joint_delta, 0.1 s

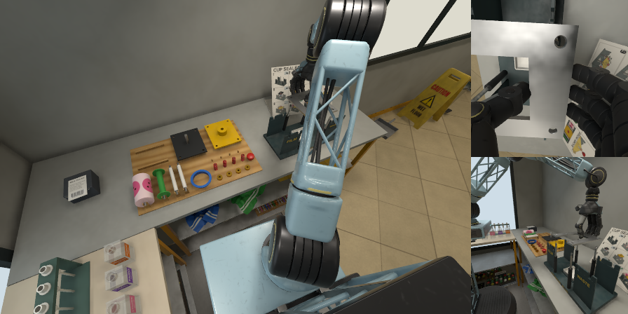R joints 32 45 -2 73 0 65 -38, 727 -444 258, -5 0 -100, 100 9 -5, 46, tips 0 -36 175, 30 34 178, 0 34 178, -30 34 178. Torso joints 545. Base. Head -19 53. Camera 10 178 888, 57 -20 -80, -33 -94 0

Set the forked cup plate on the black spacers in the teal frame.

R503511498499497490498485t500523493i500487497m500487497r500487497
